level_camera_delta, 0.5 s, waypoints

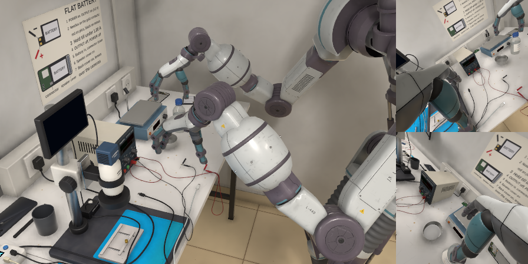R -109 683 1367, -1 100 -4, -100 -1 -8, 101, tips 22 -2 153, 30 118 155, 6 120 154. L -49 646 914, 1 100 6, 90 2 -44, 119, tips 21 14 152, 30 -130 154, 6 -130 154. Base. Camera 872, 0 53 85, 100 0 0

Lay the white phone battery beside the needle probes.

R524517618502503500482t500510500i500490500m500490500 L500500500500500500500t500500500 B500500500
